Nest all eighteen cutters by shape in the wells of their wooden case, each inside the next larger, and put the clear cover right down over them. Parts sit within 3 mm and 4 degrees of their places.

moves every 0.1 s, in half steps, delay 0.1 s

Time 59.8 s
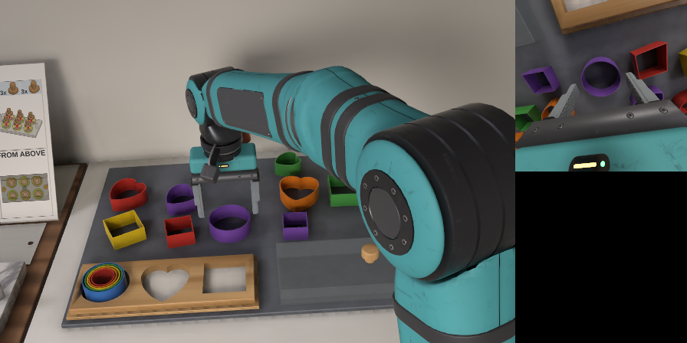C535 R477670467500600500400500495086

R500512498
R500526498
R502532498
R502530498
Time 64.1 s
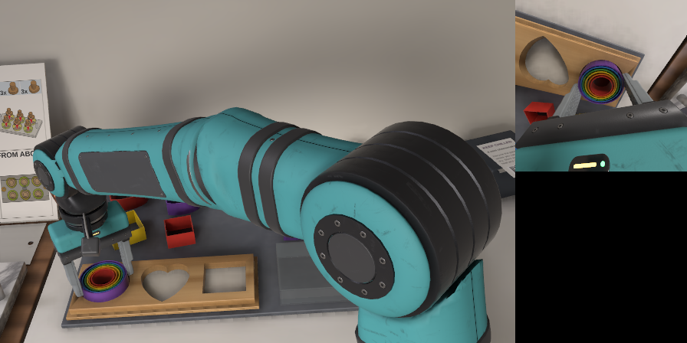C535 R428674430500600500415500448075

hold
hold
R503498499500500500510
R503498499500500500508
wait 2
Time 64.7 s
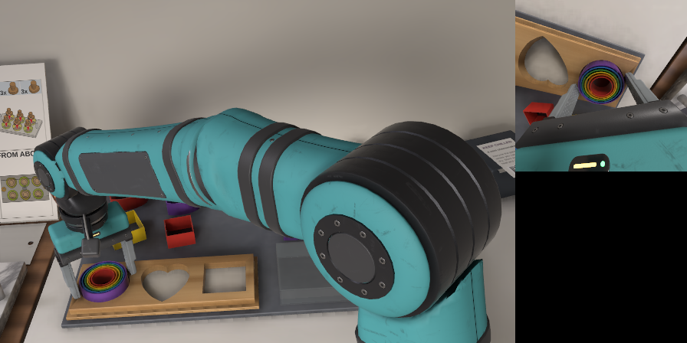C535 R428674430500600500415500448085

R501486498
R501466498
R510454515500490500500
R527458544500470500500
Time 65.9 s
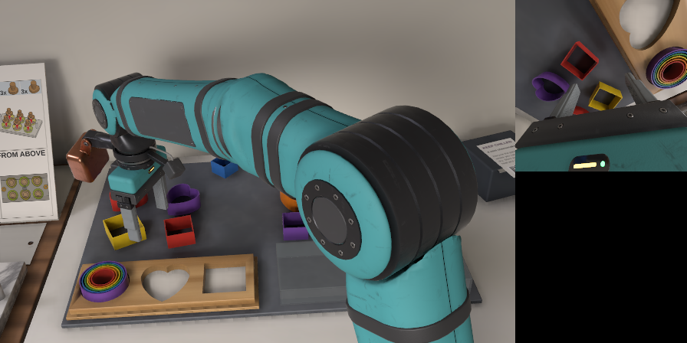C535 R446667464500600499474499403083

R583498647502406500500
R583498648502406500500
R582496647500408500500
R583498647500408500500
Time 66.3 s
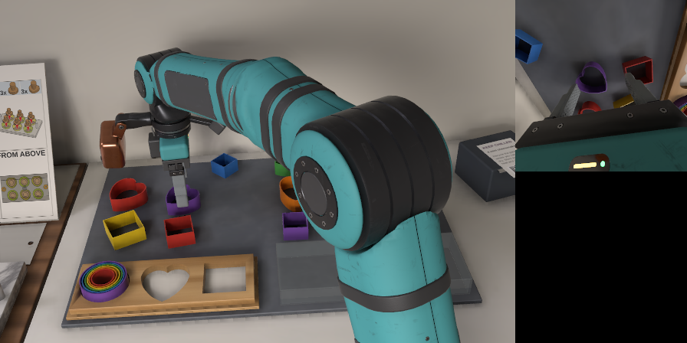C535 R458667487500600500524500403083

R578504640500412500500
R572514627502418501500
R556518597503436499500
R536514561
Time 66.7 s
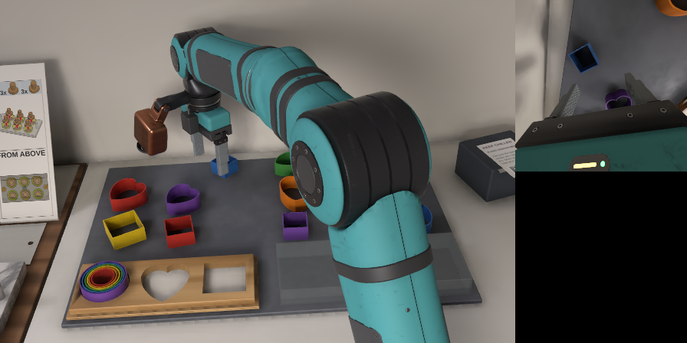C535 R470668509500600499565500424083

R518506528501482499500
hold
hold
hold
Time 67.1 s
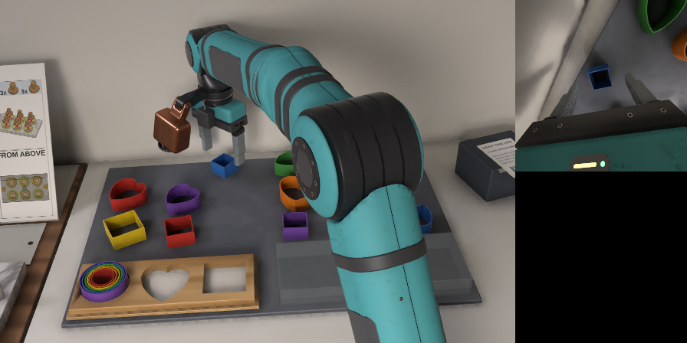C535 R473670514500600500574500433083

hold
R503500500500500500466
R503506500
R503516500
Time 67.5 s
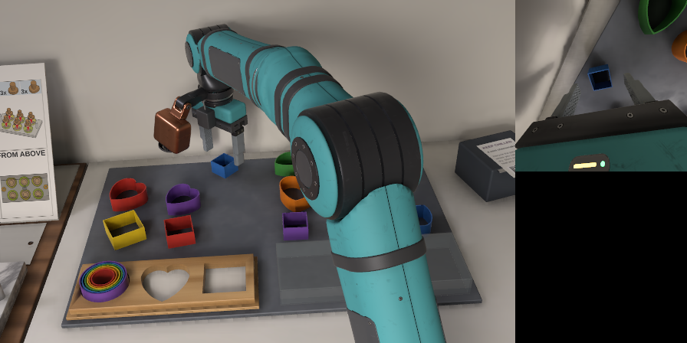C535 R473671514500600500574500433058

R501524499
R501526499
R503522497
R503514497
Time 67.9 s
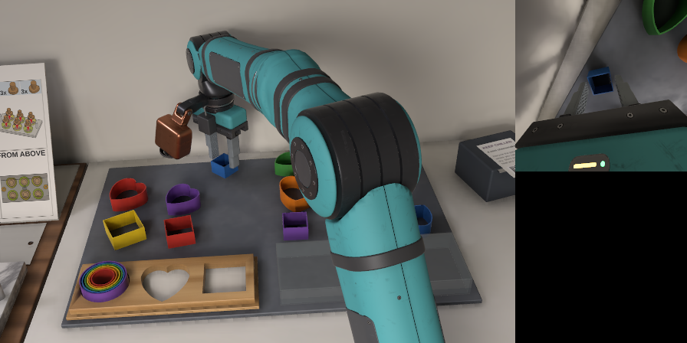C535 R473675514501600500574499433049

hold
R501500499
hold
hold
R501498499501500501480
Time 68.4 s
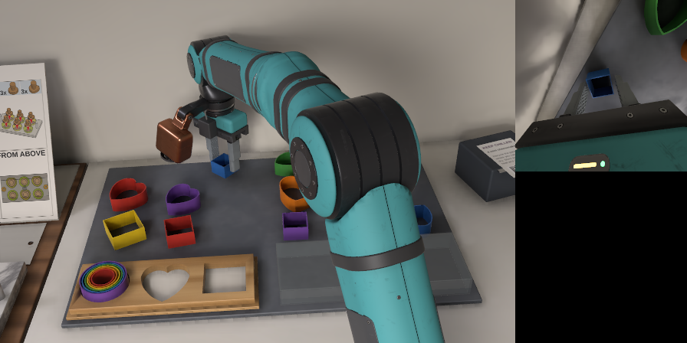C535 R473676514500600500574499433049

hold
hold
R501496499500500500500
R501476499
R501440499
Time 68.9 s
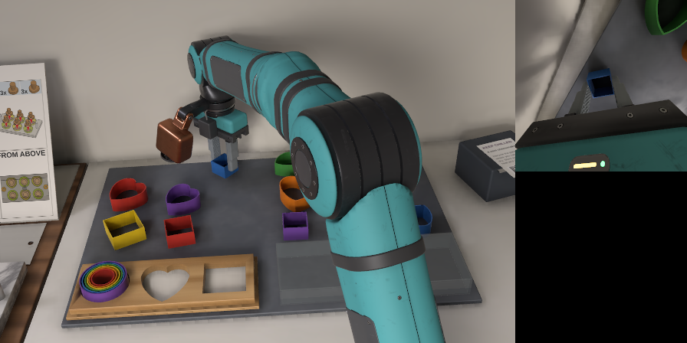C535 R473676514500600500574500433038

R503418486500504500500
R503420462500510500500
R505446425500520500500
R506470384500532500500
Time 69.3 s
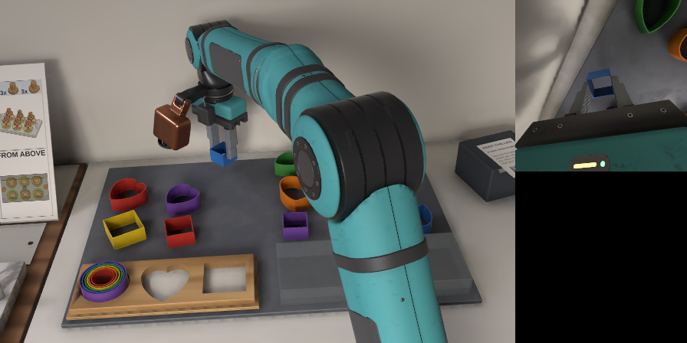C535 R473666512500600500572500431038

R507484352500540500500
R509492331500546500500
R510496324500548500500
R510498322499550502500
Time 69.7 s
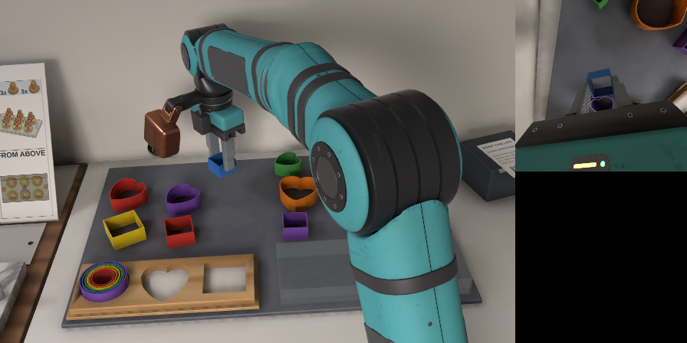C535 R474663490501600501556500417038

R510498322499550502500
R510496321499548502500
R509498320498548499500
R510498320498548499500
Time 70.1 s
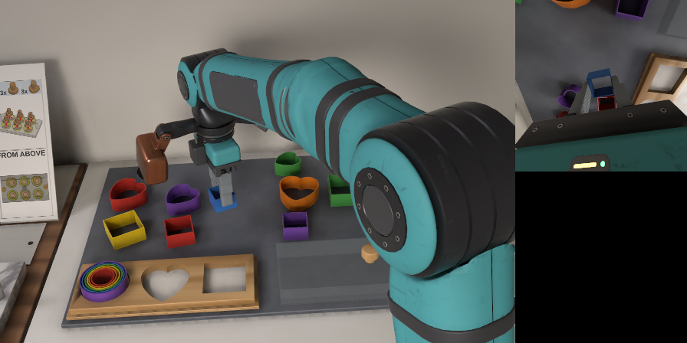C535 R475663463500600501532501405038

R510502331498546499500
R510510346500542502500
R508514382500532502500
R507512424500520502500
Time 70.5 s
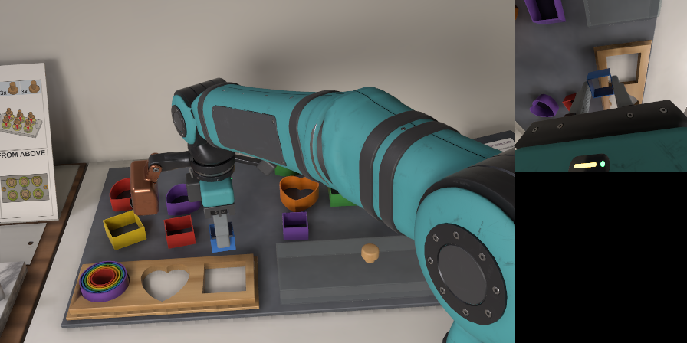C535 R476664438500600500508500400038

hold
R503502486498504500500
R500500496
R500498498
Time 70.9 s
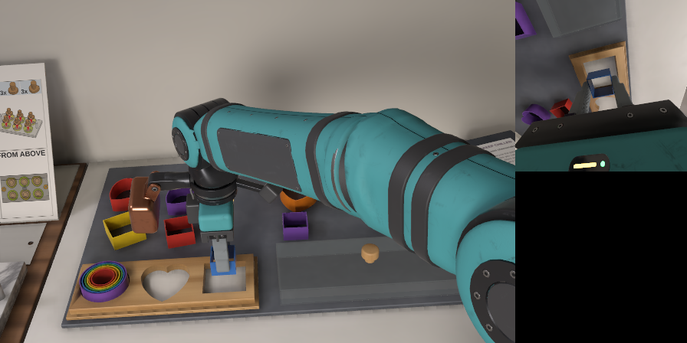C535 R477666431500600500502500400038

hold
R502502498
R500508498
R500522498500498500500
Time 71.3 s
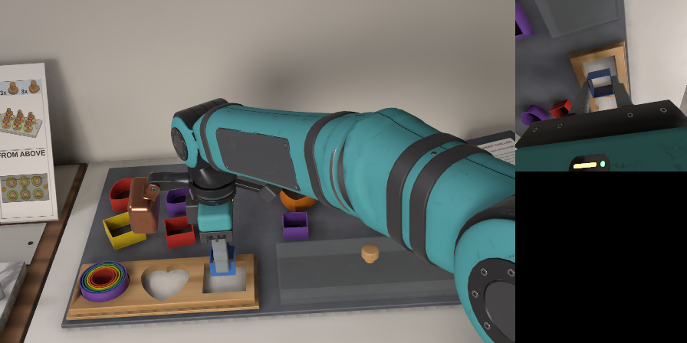C535 R477666431500600500502500400038

R500536498
R502542498
R502536498
R502524498
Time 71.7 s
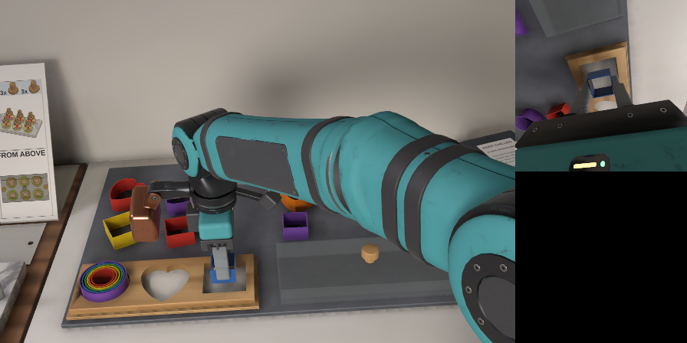C535 R477671431500600499503499400038

hold
hold
hold
hold
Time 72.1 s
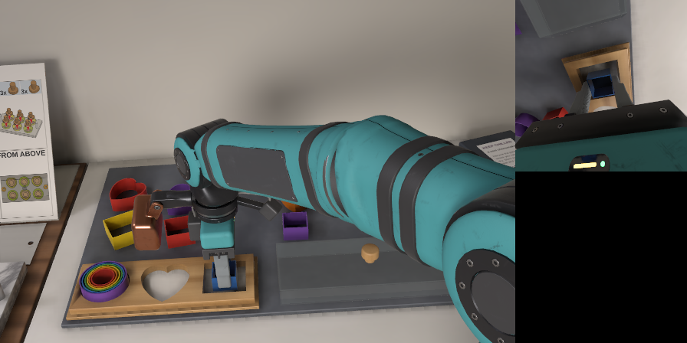C535 R477674431500600499503499400038

R500498500502500500516
hold
hold
hold
R502486498
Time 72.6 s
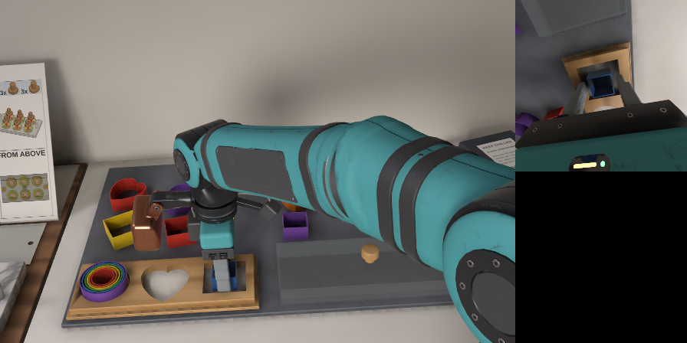C535 R477674431500600500503500400054

R502466498
R516454512
R537458537
R566474566500502500500
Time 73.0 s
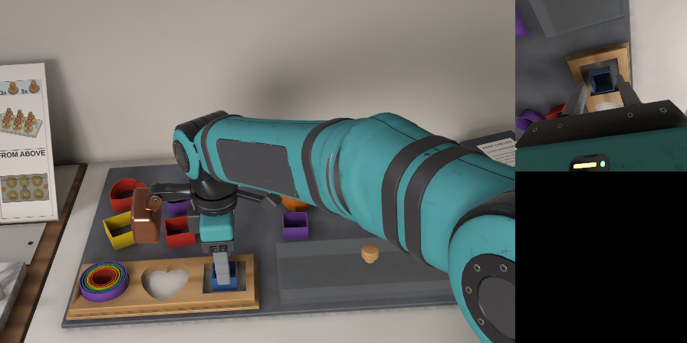C535 R478669432500600500503500400054

R589486593
R607492607500504500500
R615496615500504500500
R612504612
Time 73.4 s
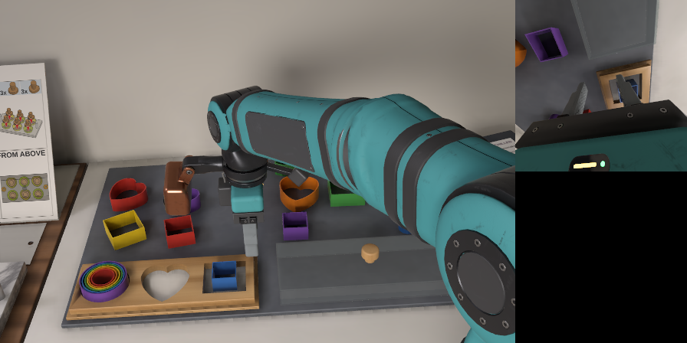C535 R492667448500600500501500400054

R603514603
R579518581500502498500
R552514550
hold
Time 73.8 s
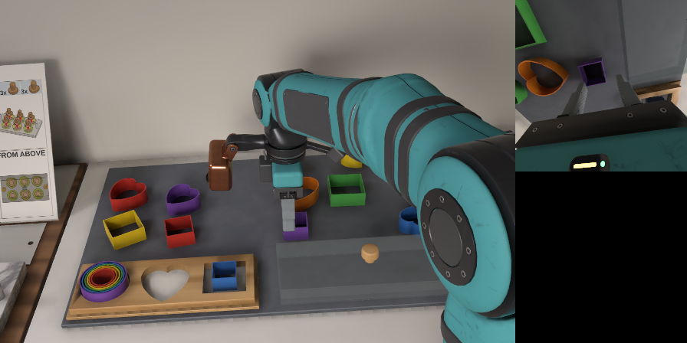C535 R506670462500600499500499400054

hold
R504500500502500500500
hold
R500498498
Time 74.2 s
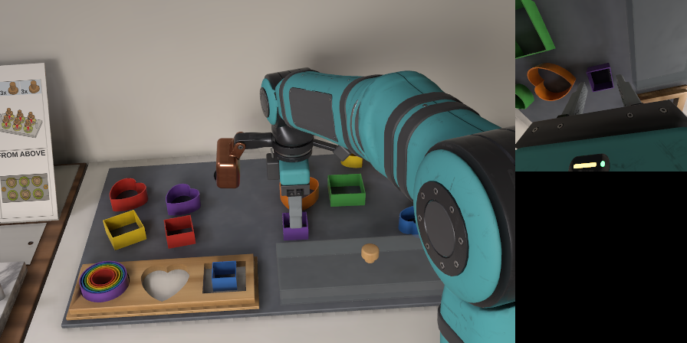C535 R507670463500600500500500400054

hold
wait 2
R498498498
hold
hold
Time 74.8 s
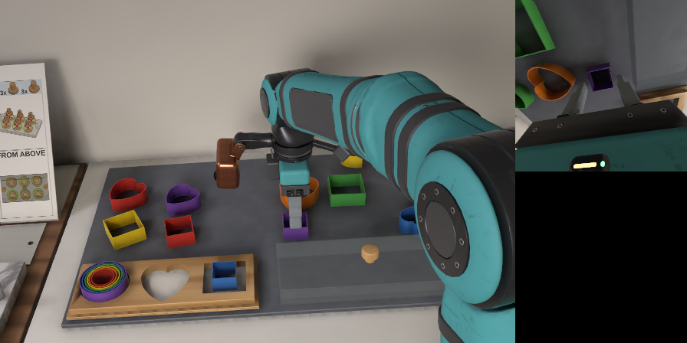C535 R507670463500600500500500400054

hold
hold
R502512498
R502524500
R502532500
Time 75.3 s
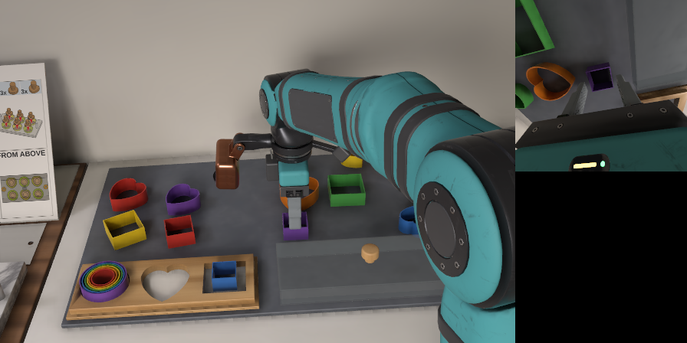C535 R507671462500600500500500400054

R500530500
R500520498
hold
hold
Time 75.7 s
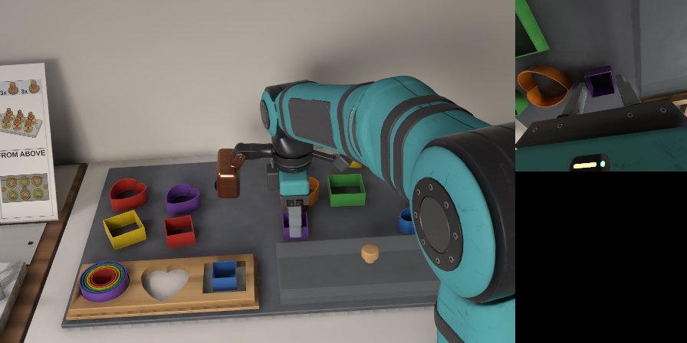C535 R507676463500600500500500400054

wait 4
R502498498
hold
hold
R502498500500500500480
hold
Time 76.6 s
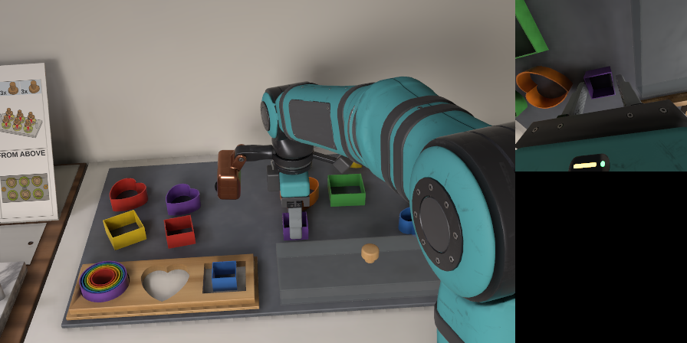C535 R507676463500600500500500400053

hold
hold
R500478498
R500440498
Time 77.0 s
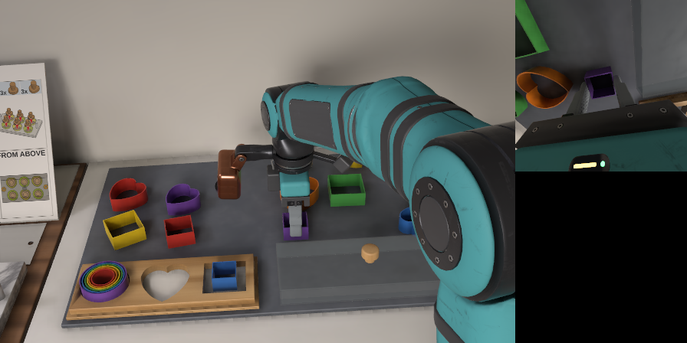C535 R507676463500600500500500400043

R492418488
R476422472
R448446444500498500500
R418470412
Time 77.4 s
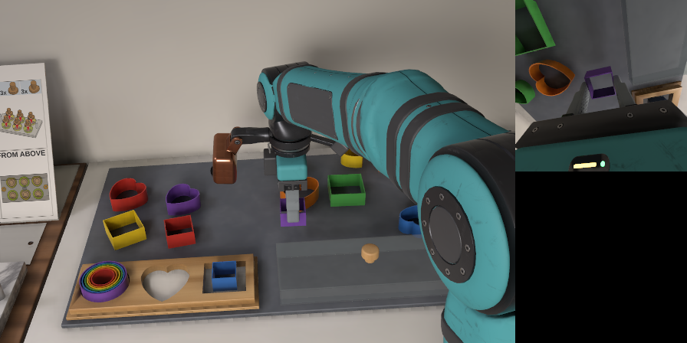C535 R504665460500600500500500400043

R396486388
R383494373500496500500
R383502375
R393512383
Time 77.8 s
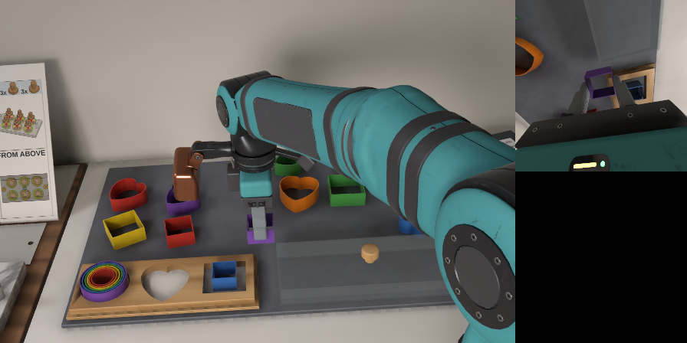C535 R487663442501600501502501400043

R418516408498498502500
R449512441
hold
R492502490
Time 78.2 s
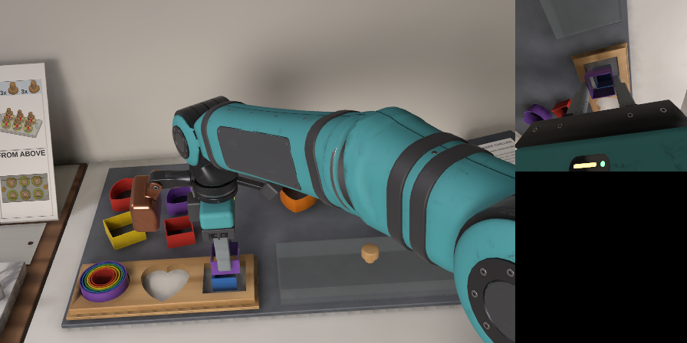C535 R477665431501600500503500400043

hold
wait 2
R502500498
R502502498
R502504498500498500500
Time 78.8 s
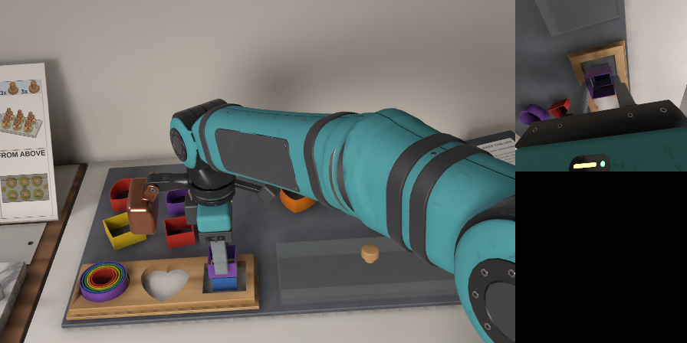C535 R476666431500600500503500400043

R500506500
R500506500
R500506498
R502504498
